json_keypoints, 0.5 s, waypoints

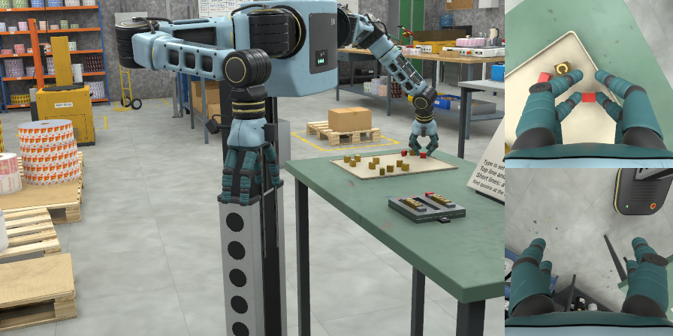R 150 -481 1071, 0 0 -100, 0 100 0, 112, tips 19 -66 131, 19 66 131, -19 66 131, -19 -66 131. L 237 687 894, -7 41 -91, 99 16 -1, 15, tips 19 15 131, 19 -15 131, -19 -17 132, -19 17 132. Base. Camera 627 -1361 1369, -46 85 -25, 88 46 -4
{"right": {"points": [150.6, -480.4, 1191.1, 150.4, -546.4, 1071.1, 150.4, -414.7, 1071.0], "thumb": [18.6, -65.9, 131.1], "index": [18.6, 65.8, 131.2], "middle": [-18.6, 65.7, 131.2], "ring": [-18.6, -65.8, 131.2]}, "left": {"points": [245.8, 637.6, 1003.6, 254.1, 689.7, 894.4, 220.0, 684.0, 894.6], "thumb": [18.5, 15.2, 130.9], "index": [18.6, -15.5, 131.0], "middle": [-18.6, -17.1, 131.7], "ring": [-18.6, 16.9, 131.9]}, "base": [0.0, 0.0, 0.000]}

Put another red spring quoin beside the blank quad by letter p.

{"right": {"points": [150.2, -480.1, 1191.3, 150.1, -546.0, 1071.4, 150.1, -414.3, 1071.2], "thumb": [18.6, -65.8, 131.2], "index": [18.6, 65.7, 131.2], "ring": [-18.6, -65.7, 131.2]}, "left": {"points": [251.2, 586.3, 1047.2, 257.6, 639.4, 938.4, 223.5, 631.8, 938.3], "thumb": [18.5, 15.5, 131.0], "index": [18.6, -15.8, 130.8], "middle": [-18.6, -12.1, 129.7], "ring": [-18.6, 11.9, 129.9]}, "base": [-0.1, -0.1, 0.000]}
